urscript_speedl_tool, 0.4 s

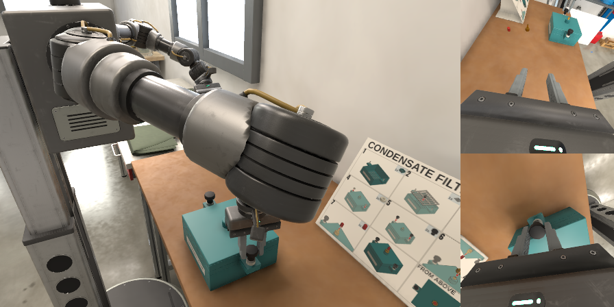R 47 519 481, 0 100 0, -97 0 -25, 30. L -64 419 1127, 33 53 -78, -92 -1 -40, 40. Base. Camera 1454, 0 48 88, 100 0 0

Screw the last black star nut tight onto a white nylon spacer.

speedl(in_tool([0.000, 0.001, 0.003, 0.01, -0.02, 1.84]), a=5) # right
rq_move(200) # right
speedl(in_tool([0.000, 0.000, 0.000, 0.00, 0.00, 0.00]), a=5) # left
rq_move(162) # left
set_base([0.000, 0.000, 0.000])
